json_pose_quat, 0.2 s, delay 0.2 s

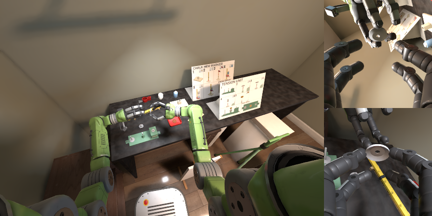R 566 -16 206, 35 90 -27, 87 -20 45, 30, tips 18 -23 147, 18 23 146, -18 18 145, -18 -18 145. L 566 52 227, 22 -97 2, 47 9 -88, 44, tips 18 30 147, 18 -30 147, -18 -30 147, -18 30 146. Base. Head -8 50. Camera 109 -10 780, 64 -9 -77, -14 -99 0
{"right": {"position": [0.566, -0.016, 0.206], "rotation": [0.214, -0.529, -0.595, -0.566], "gripper": 0.030, "thumb": [0.018, -0.023, 0.147], "index": [0.018, 0.023, 0.146], "middle": [-0.018, 0.018, 0.145], "ring": [-0.018, -0.018, 0.145]}, "left": {"position": [0.566, 0.052, 0.227], "rotation": [0.252, 0.095, 0.692, -0.669], "gripper": 0.044, "thumb": [0.018, 0.030, 0.147], "index": [0.018, -0.030, 0.147], "middle": [-0.018, -0.030, 0.147], "ring": [-0.018, 0.030, 0.146]}, "base": [0.000, 0.000, 0.000], "head": [-0.140, 0.872]}

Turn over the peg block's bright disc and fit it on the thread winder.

{"right": {"position": [0.566, -0.017, 0.205], "rotation": [0.213, -0.530, -0.594, -0.566], "gripper": 0.015, "thumb": [0.018, -0.020, 0.146], "index": [0.018, 0.019, 0.146], "ring": [-0.018, -0.018, 0.146]}, "left": {"position": [0.574, 0.016, 0.227], "rotation": [0.247, 0.098, 0.688, -0.675], "middle": [-0.018, -0.029, 0.147]}}
